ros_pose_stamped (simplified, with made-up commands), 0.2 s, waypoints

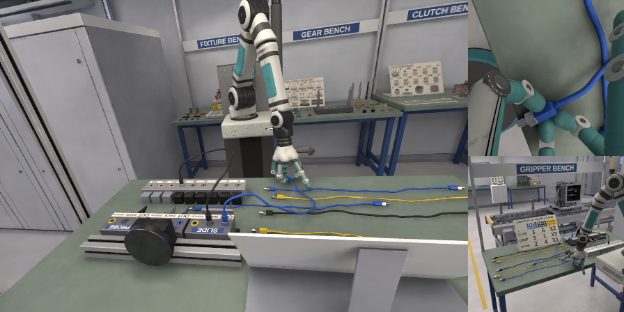R 388 183 5, 18 7 -98, 34 -94 0, 13, tips 0 -15 132, 101 -33 140, 8 13 132, -7 11 132, -95 -31 143. Base. Camera 1152 87 473, -90 -14 -41, -10 99 -11
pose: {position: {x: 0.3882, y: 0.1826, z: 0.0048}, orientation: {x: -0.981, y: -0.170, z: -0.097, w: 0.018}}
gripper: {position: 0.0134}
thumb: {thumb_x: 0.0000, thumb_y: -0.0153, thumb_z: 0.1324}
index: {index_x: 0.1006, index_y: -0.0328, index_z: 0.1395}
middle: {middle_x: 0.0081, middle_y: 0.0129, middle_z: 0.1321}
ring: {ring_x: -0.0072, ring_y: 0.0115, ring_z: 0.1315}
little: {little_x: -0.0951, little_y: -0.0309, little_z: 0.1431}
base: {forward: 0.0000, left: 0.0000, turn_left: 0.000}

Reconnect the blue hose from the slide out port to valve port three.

pose: {position: {x: 0.3881, y: 0.1827, z: 0.0062}, orientation: {x: -0.981, y: -0.171, z: -0.093, w: 0.016}}
gripper: {position: 0.0001}
thumb: {thumb_x: 0.0000, thumb_y: -0.0097, thumb_z: 0.1284}
index: {index_x: 0.1005, index_y: -0.0328, index_z: 0.1396}
middle: {middle_x: 0.0062, middle_y: 0.0072, middle_z: 0.1287}
ring: {ring_x: -0.0066, ring_y: 0.0065, ring_z: 0.1290}
little: {little_x: -0.0996, little_y: -0.0325, little_z: 0.1396}
base: {forward: 0.0001, left: -0.0001, turn_left: 0.000}
